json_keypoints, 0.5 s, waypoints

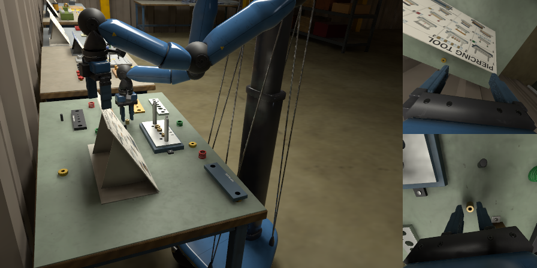R 344 -441 33, 0 0 -100, 99 -14 0, 32. L 639 -4 326, 0 0 -100, 0 100 0, 94. Base. Camera 986 918 691, -57 -69 -44, -79 61 5
{"right": {"points": [343.7, -441.6, 152.5, 318.1, -437.6, 32.6, 369.3, -445.0, 32.5]}, "left": {"points": [638.8, -3.5, 445.9, 638.8, 53.5, 325.9, 638.8, -60.5, 325.9]}, "base": [0.0, 0.0, 0.000]}

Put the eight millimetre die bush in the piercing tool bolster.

{"right": {"points": [344.1, -440.8, 144.3, 334.1, -439.9, 24.3, 353.9, -442.8, 24.3]}, "left": {"points": [638.9, -3.5, 445.9, 638.9, 53.5, 325.9, 638.9, -60.5, 325.9]}, "base": [0.0, 0.1, 0.000]}
